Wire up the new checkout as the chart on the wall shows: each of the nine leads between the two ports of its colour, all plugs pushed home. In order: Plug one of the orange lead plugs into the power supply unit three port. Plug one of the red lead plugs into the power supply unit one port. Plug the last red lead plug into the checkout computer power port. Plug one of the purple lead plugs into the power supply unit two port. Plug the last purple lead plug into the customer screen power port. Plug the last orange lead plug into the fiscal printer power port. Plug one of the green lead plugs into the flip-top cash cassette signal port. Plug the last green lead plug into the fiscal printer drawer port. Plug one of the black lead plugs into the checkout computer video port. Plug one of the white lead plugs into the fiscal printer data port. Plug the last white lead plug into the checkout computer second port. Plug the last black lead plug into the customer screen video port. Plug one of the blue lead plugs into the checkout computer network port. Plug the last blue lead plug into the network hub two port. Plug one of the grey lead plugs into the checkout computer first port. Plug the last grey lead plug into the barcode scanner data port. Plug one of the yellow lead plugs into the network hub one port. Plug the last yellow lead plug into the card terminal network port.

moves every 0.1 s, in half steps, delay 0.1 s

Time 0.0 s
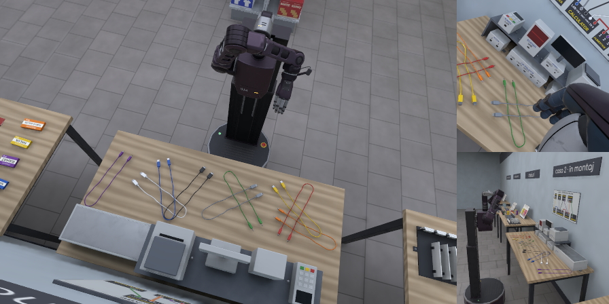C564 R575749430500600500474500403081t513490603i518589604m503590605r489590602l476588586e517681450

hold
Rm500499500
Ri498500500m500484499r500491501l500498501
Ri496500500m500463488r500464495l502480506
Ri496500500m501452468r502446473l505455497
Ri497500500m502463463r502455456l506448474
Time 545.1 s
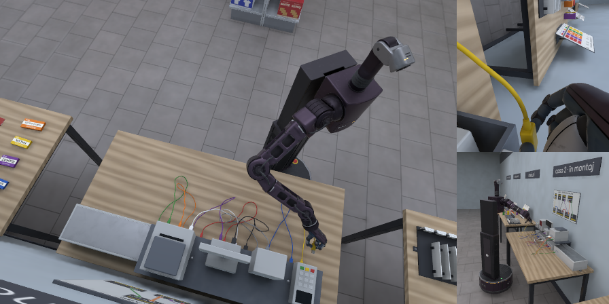C564 R612805282481570431597500474005t516526590i518549592m505538552r491536546l481536542e546753351

R585528535
R570544531502500499500
R548566521e545550509
R527584512502500499500
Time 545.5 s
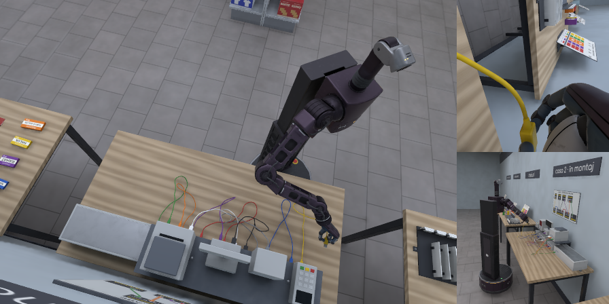C564 R627812288482570431597500474005t517526590i518549592m505538552r491536547l482535543e556765352

R511592506t503514492i500487493
R503594503t503517490i501485491
R501594502t503519488i501483489
R501592502502500499500t503521486i503481487
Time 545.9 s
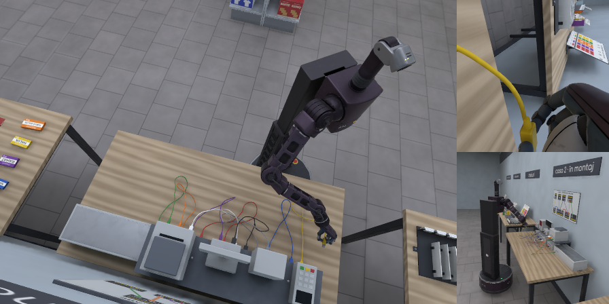C564 R629833288482571432597500474005t518526590i515549592m505538552r491536547l482535543e563774357

R501590502t503524484i505480486
R501580502t502525482i505478484
R501566502t502525482
R502544504
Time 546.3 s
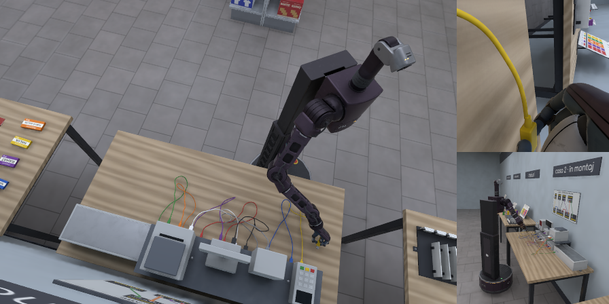C564 R629849288482572433597500474004t519527591i515549592m505538552r491536547l482535543e573781361

hold
Rt501523483i505480485
R500498500t501519487i504483489r500500499l500501499
Rt500515491i502487493m500500499r500501499
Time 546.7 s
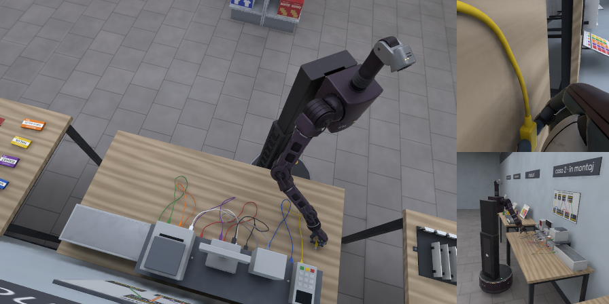C564 R629852289482572433597500474004t520527591i515549593m505538552r491536547l482535543e575782362

Rt500513492i502489494
Rt500513493
Rt500510494i499490494m500500501
Rt500504498i502496498m500500501
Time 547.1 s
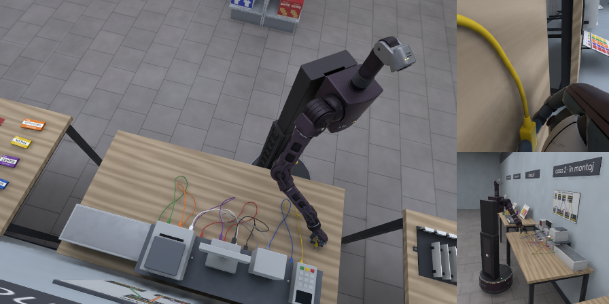C564 R629852289482572433597500474005t519527591i515549593m505538551r491537546l481536542e575782362

Rt500499500i502501501
Rt500497500i502503501
Rt500496500i501505500m500500499
Rt497489499i500515498m500499504r500498502l500499503
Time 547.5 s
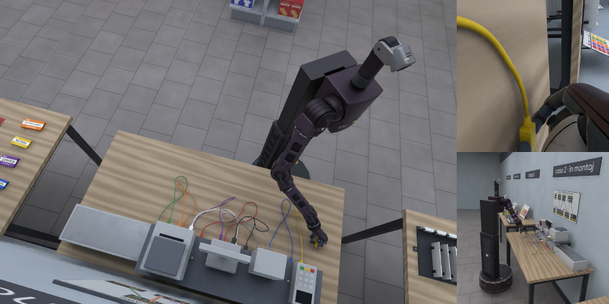C564 R629852289482572433597500474008t519524591i517551593m505538552r491537546l481536542e575782362

Rt496491500i498512499m500498506r500498506l501497503
Rt496495500i498508499m500500506r500498507l500498503
Ri497501499m500500505r500500504l501499504
Rt498501500m500500504r500500503
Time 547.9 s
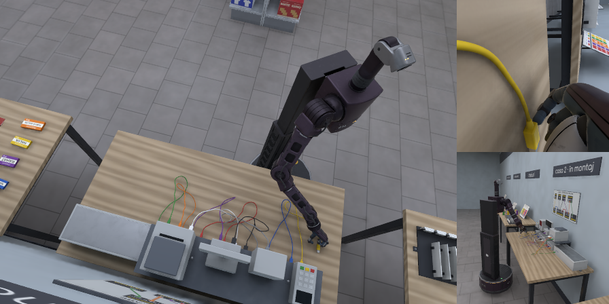C564 R629852289482572433597500474022t515516591i515563592m505537558r491535552l482533545e575782362

Rm500499504
hold
R501496502r500500501l500500501
R505474511l500500501
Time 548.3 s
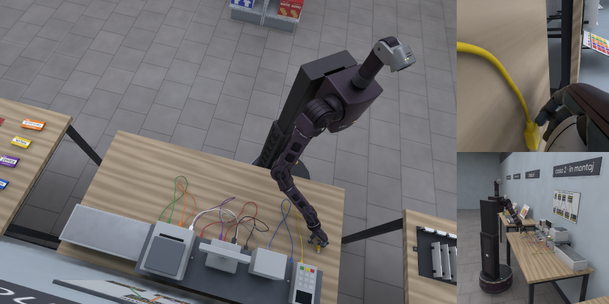C564 R629852289482572433597500474021t514516591i514563591m505536562r491535554l482533548e575782362

R507448521498500501500l500500501
R505436511496498502500r500499501l500500501
R499440492494498502500
R498462486
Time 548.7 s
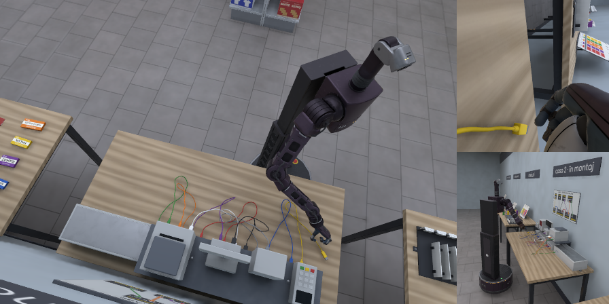C564 R629841290482570431597500475020t514517591i514563591m505536562r491534555l482533549e567778361

R500484491
hold
hold
hold
R501464502t500501500i500499500
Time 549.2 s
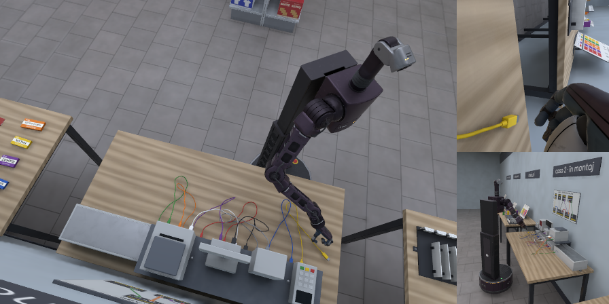C564 R629839289482570431597500475020t514517591i514563591m505536562r491534555l482533549e567777359

R501426502t500504499i500496499m500500499r500500499
R500394500t500502500i500498500m500501500r500499500
R500386500t501506499i501495499m500500498r500500499l501500499
R503398501t500501500i500499500m500500501r500500501l501499500
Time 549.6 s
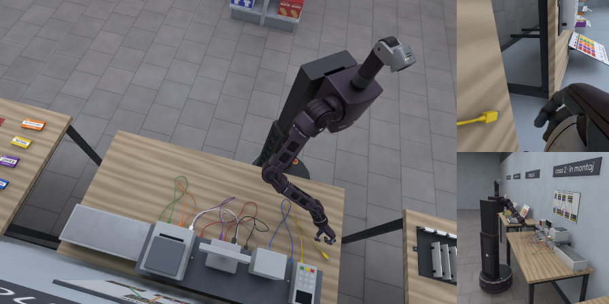C564 R629824289482570430597500475017t514519590i514560591m505537562r492534555l482533549e559769354

R503422501t500499501i500501501
R503456501t500497501m500500501l500500501
hold
hold
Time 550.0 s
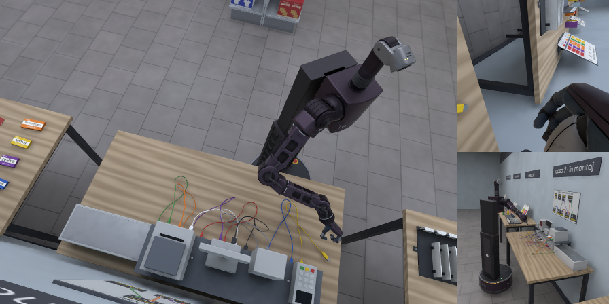C564 R629810289482570431597500475017t514519591i514560592m505537562r492534556l482533550e556764352

hold
R501504502
R501516502e498512496
R501534502e498528494
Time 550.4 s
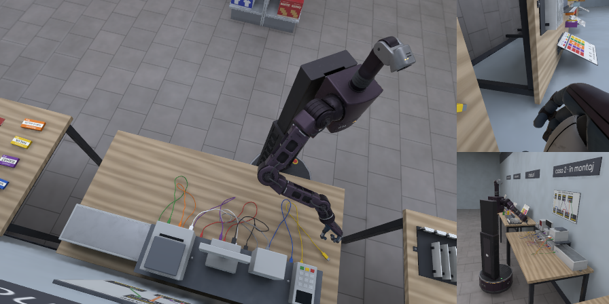C564 R629812289482570430597500475017t514519591i514560592m505537562r492534556l482533550e556765352

R503548501e499544498
R502556499e503550503
R503552501e502548504
R501544502e498544501
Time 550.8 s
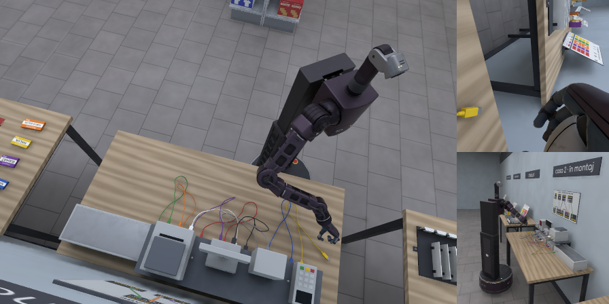C564 R629822289482570431597500475017t514519591i514560592m505537562r492534556l482533550e556774352

R502538504e497542499
R501530502e494536496
hold
hold
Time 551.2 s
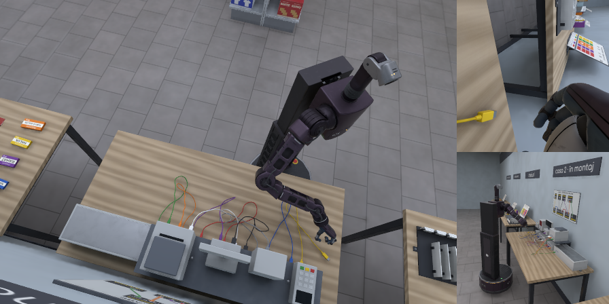C564 R629828289482570431597500475017t514519591i514560592m505537562r492534556l482533550e555781351

hold
hold
hold
R502502499500498500500
R507506495500484500500
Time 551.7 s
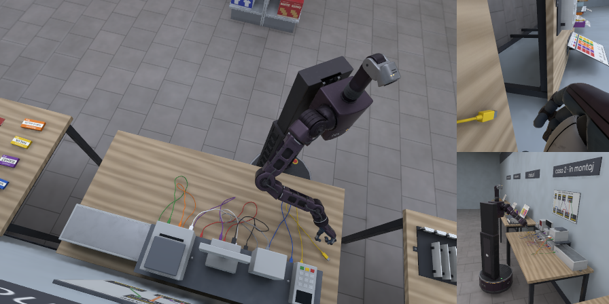C564 R629828289482570430597500475017t514519591i514560592m505537562r492534556l482533550e555781351

R510514489500468500500
R511516484500454500500
R511516484500448500500
R510514487500448500500
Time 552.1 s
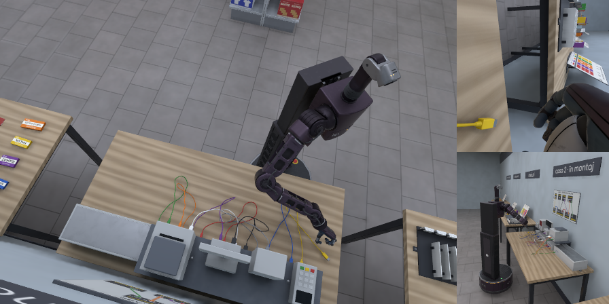C564 R632831286498570428600500498018t514518591i514560592m505537562r492534556l482533550e554774345

R508512488500452500500
R508510488500456500500
R504510485500456500500
R504510485500456500500e556436439
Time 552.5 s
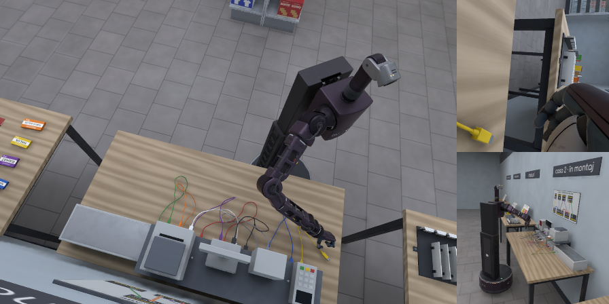C564 R634833284522569431595500530018t514518591i514560592m505537562r492534556l482533550e560760333

R505514482500454500500e567460449
R511520484503454501500e570488465
R515520480503466501500e570508474
R520524481503480501500
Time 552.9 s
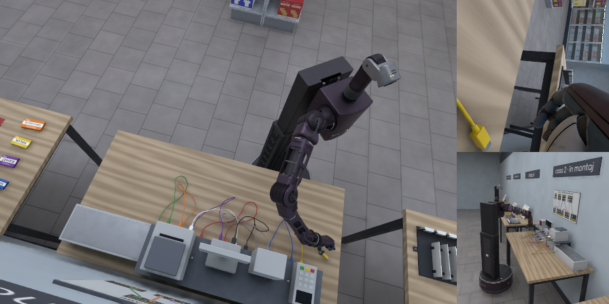C564 R636836280542569441582500558018t514518591i514560592m505537562r492534556l482533550e573756325

R516516487
hold
hold
hold
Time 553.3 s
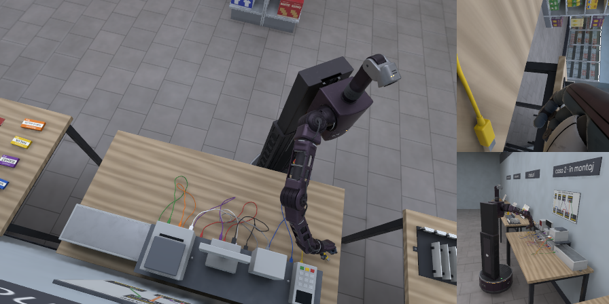C564 R638839278545569444578499562018t514518591i514560592m505537562r492534556l482533550e578758324

hold
R502518504499500503500
R500538504
R499550503
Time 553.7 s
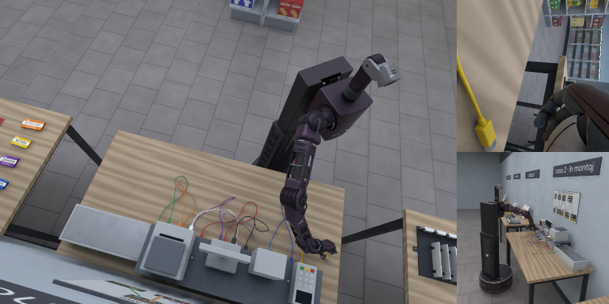C564 R638841278544570444578500562018t514518591i514560592m505537562r492534556l482533550e580761325

R499552503
R501544502498500501500
R501534502
R501518502
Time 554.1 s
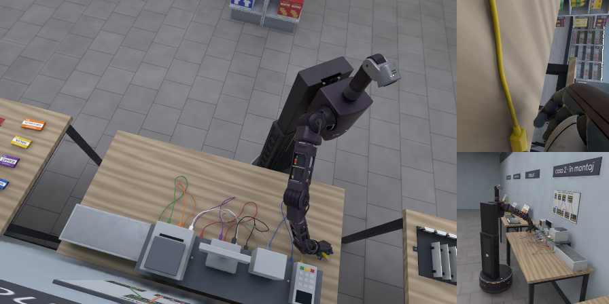C564 R638851278544570444578501562018t514518591i514560592m505537562r492534556l482533550e586770327

hold
hold
hold
Rt500505500i500495500
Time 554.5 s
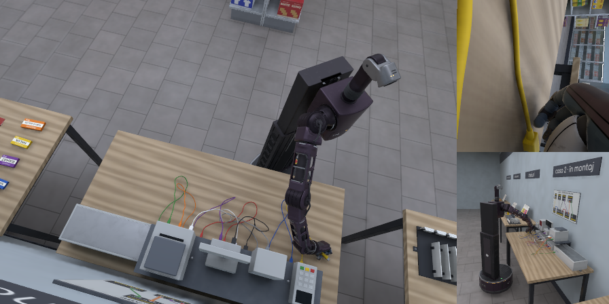C564 R638853278544569443578501562018t514518591i514560592m505537562r492534556l482533550e586771328

hold
Ri500495500
Ri501495500
Ri501495500
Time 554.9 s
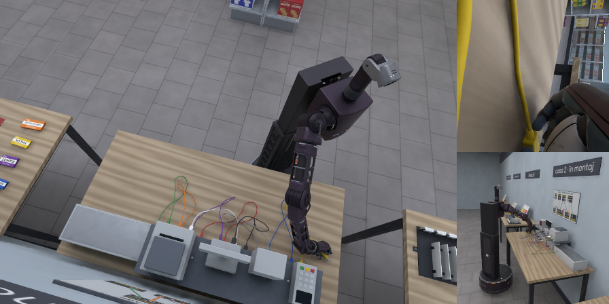C564 R638853278544570443578501562009t514523591i515554592m505537562r492534556l482533550e586771328

Rt500498500i501495500
Rt500496500i500495500
Ri500495500
Ri500495500
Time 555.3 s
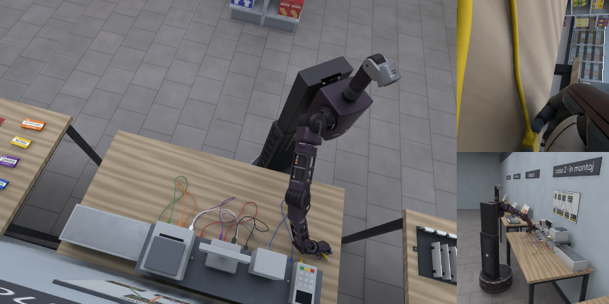C564 R638853278544570443578501562010t514521591i515549592m505537562r492534556l482533550e586771328

Ri501495500
Ri501495499
Rt500506498i501495497r500500499
Rt501515494i502489492m500500498r500500497l500500498
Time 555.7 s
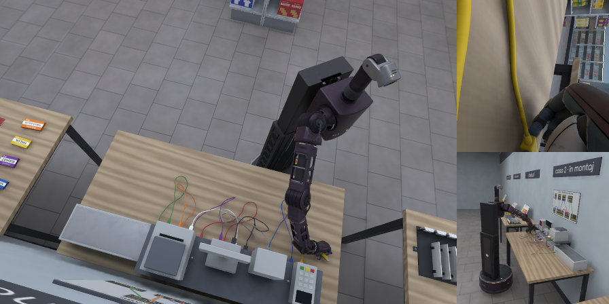C564 R638853278544569443578501562008t514520591i516545592m505537562r492534556l482533550e586771328

Rm500500497
Ri502487492l501500498
Rt502514493i503484489m500500497r500500498l501500498
R499484503t502516492i503482487m500500497r500500498
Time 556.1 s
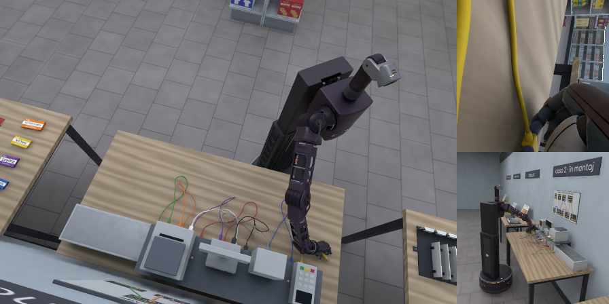C564 R638852278544569443578501562005t514524591i516547593m505537559r492534553l482533548e586771328

R493456503500502500500t502518490i504480484r500500498l500500498
R486426502500510500500t502519489i505479483m500500497r500500498l500500498
R482408503500524500500r500500498
R479404507500536500500t502519488i505479482m500500498r500500498l500500498
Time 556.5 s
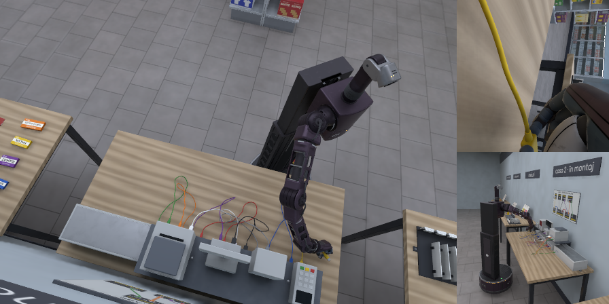C564 R635841278539570440583501556005t515524592i515547593m505537556r492534550l482533545e574759326

R477408512501544497500t502520488i505478482m500500498r500501498
R474414516501546497500t502520487i506478481l500501498
R472422516500546500500m500501498
R466426517500548500500t502521486i506477480r500501499
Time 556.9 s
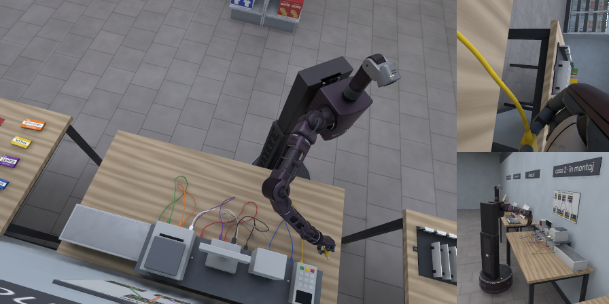C564 R629823279519570431596501527005t515525592i515547593m505537554r492534548l482534543e555752333

R459430516500548500500
R449428513498550501500t501523484i506476478l500501500
R446428510497548499500r500501499
R439438505497544499500
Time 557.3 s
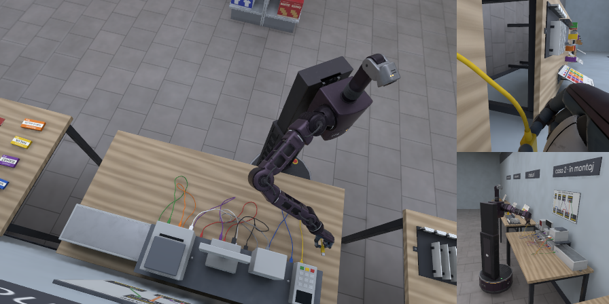C564 R619809282495570428600501494005t516525592i515547593m505538553r492535548l482535543e544753343

R432450494500538500500i506475477
R432470484500526500500
R440488476
R458502479500504500500
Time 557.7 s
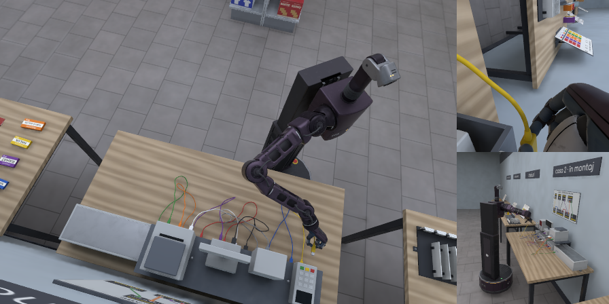C564 R605802280482569430597500475005t516525592i516547593m505538553r492536547l482535543e538747348

hold
hold
hold
hold
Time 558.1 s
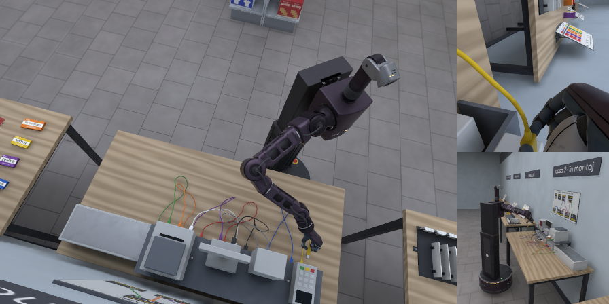C564 R602803278482569430597500475005t516525592i516547593m505538553r492536547l482535543e537746349

hold
R501516497
R501532493
R502542488499500498500
R501540487
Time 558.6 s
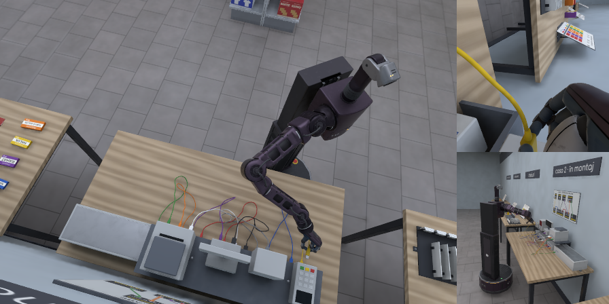C564 R602807277482569430597500475005t516525592i516547593m505538553r492536547l482535543e539749348

R497528484
R497514482
R498504486
R500502489
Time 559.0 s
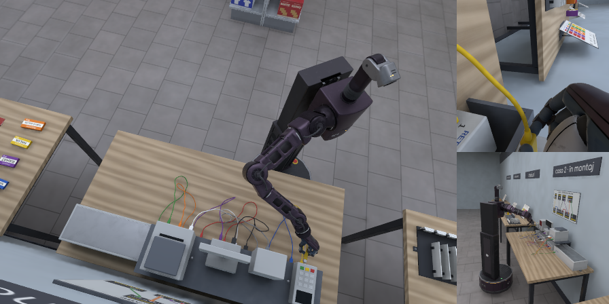C564 R602812273482569430597499475005t516525592i516547593m505538553r492536547l482535543e540752346

R499500492
R499498494
R498496494
R497498493
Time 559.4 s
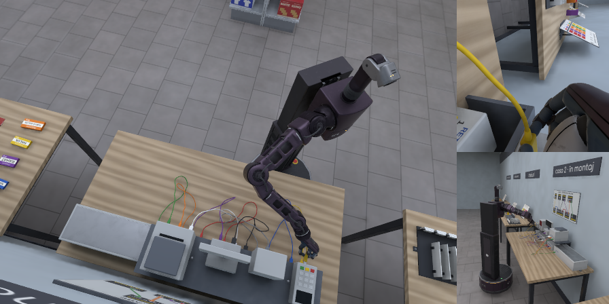C564 R601812272482569430597499475005t515525592i516547593m505538553r492536547l482535543e541752346

R495498493
R494498492
hold
hold
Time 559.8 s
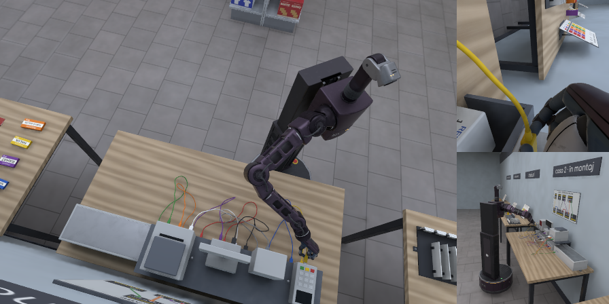C564 R601812271483570430597499475005t515525592i516547593m505538553r492536547l482535543e541752346

hold
R494500492
R493500488
R493500488
